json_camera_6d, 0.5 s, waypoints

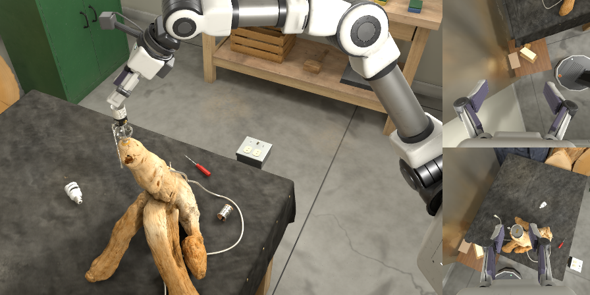R -202 -113 886, -63 52 58, 6 -71 70, 46. L 123 382 446, -42 60 68, 67 -31 68, 96. Camera 1282, -1 -71 -70
{"right": {"position": [-0.202, -0.113, 0.886], "rotation": [-0.775, -0.477, -0.415, 0.060, -0.709, 0.703], "gripper": 0.046}, "left": {"position": [0.123, 0.382, 0.446], "rotation": [-0.617, -0.739, 0.271, 0.667, -0.309, 0.678], "gripper": 0.096}}

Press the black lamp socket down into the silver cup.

{"right": {"position": [-0.218, -0.082, 0.919], "rotation": [-0.775, -0.477, -0.414, 0.060, -0.709, 0.703], "gripper": 0.046}, "left": {"position": [0.122, 0.382, 0.446], "rotation": [-0.616, -0.740, 0.270, 0.667, -0.308, 0.678], "gripper": 0.096}}
